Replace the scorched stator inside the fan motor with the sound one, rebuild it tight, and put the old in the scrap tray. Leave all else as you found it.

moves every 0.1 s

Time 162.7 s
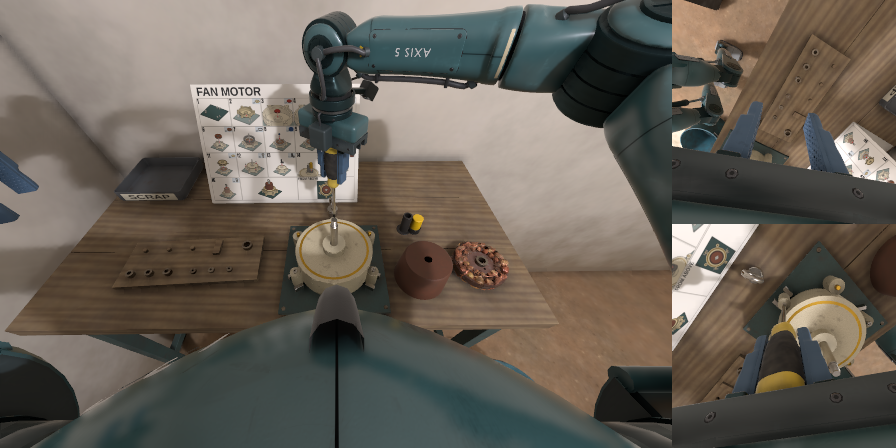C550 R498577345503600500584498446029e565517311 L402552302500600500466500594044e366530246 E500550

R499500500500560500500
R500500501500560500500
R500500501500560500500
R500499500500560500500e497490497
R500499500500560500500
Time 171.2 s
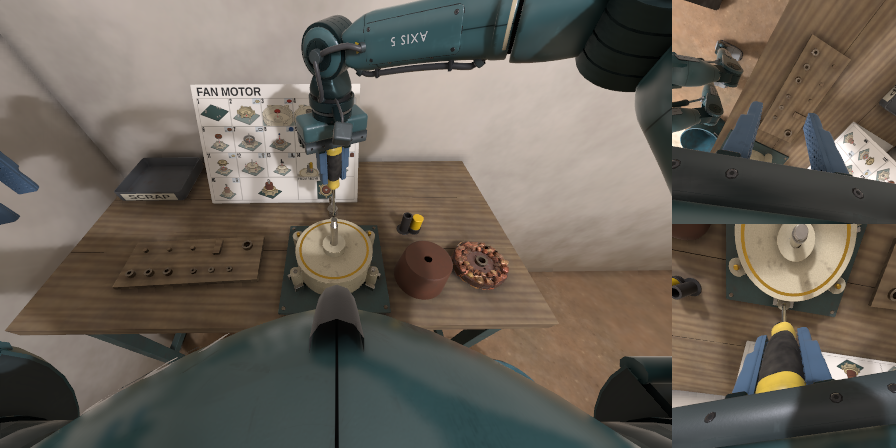C550 R498578346503600500414503449029e561507309 L402552302501600500466500594044e366530246 E500550

R500504500500438501500e506512504
R500504500500437501500e505512504
R500504500500437500500e504512504
R500504500500438500500e504512504
R501504500500438500500e504510503
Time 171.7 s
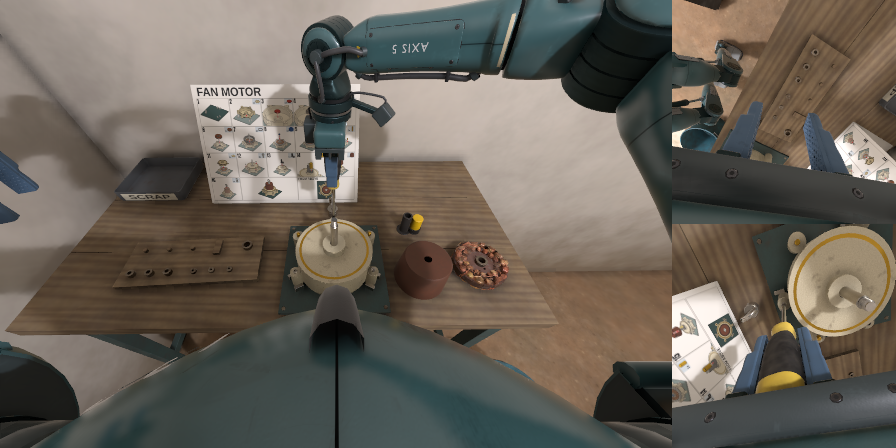C550 R498578345503600500507500400029e563513310 L402552302500600500466500594044e366530246 E500550

R501504500500438500500
R501504500500438500500
R501504501500438500500
R501504501500438500500
R501504501500438500500
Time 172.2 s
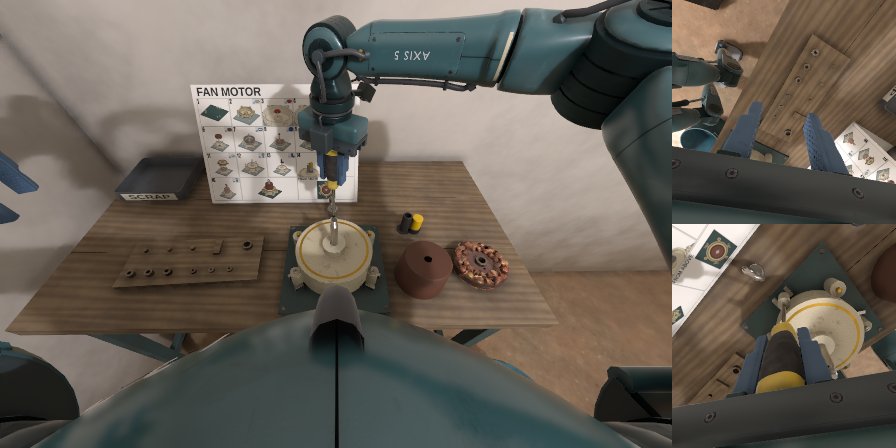C550 R498578345503600500587498451029e565517312 L402552302500600500466500594044e366530246 E500550

R501504501500437500500e502506501
R501504501500437500500
R500504501500438500500
R500504501500442500500
R501504501500462501500
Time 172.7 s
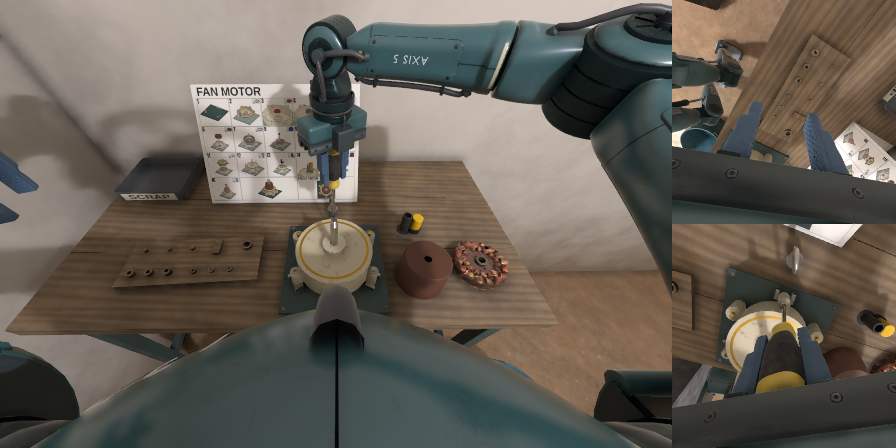C550 R498577345503600500580498561029e565520312 L402552302500600500466500594044e366530246 E500550

hold
R500504500
R500504500501499500500
hold
R500504501
